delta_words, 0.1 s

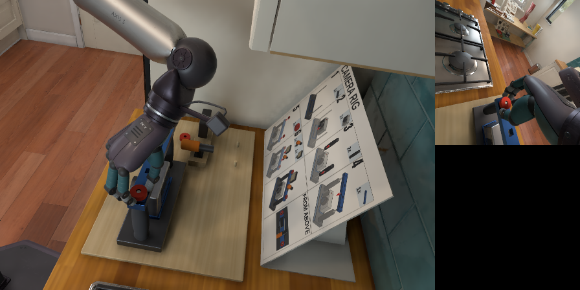R -86 479 388, 0 100 0, -76 0 -65, 24, tips 14 27 124, 24 66 126, 6 66 126, -10 43 56, -22 42 51. Camera 643, 7 68 73, 99 -10 0

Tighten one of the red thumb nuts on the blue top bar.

R away 1 ccw 7 open 8t501495500i500505500m500506500r500499500l500500500
